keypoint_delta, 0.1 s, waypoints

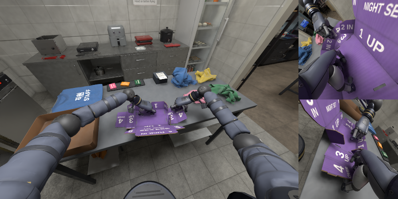R 205 558 454, -7 100 1, -99 -7 9, 30, tips 16 16 107, 16 78 107, 6 44 74, -10 40 66, -21 39 60. L -16 579 438, 0 100 3, -100 0 -6, 30, tips 16 -16 107, 16 -79 107, 6 -44 74, -10 -40 66, -21 -39 59. Base. Camera 1418, 0 69 72, 100 0 0

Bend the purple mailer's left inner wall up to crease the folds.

R484467503494500500503500500t500500500i500500500m500500499r499500500l500500500 L497530502485500492506502494t504507499i498489504m500500499l500500501 B500500500
